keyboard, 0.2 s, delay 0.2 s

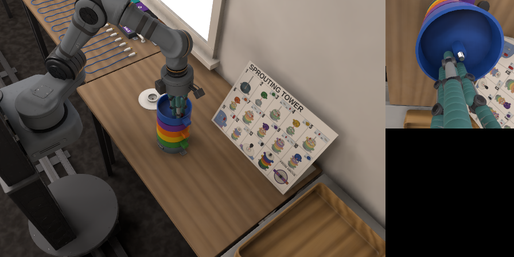R 18 889 724, 6 100 -3, -5 3 100, 18. Base. Camera 1092, 6 80 60, 100 -8 0

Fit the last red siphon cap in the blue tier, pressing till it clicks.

> f1 x9
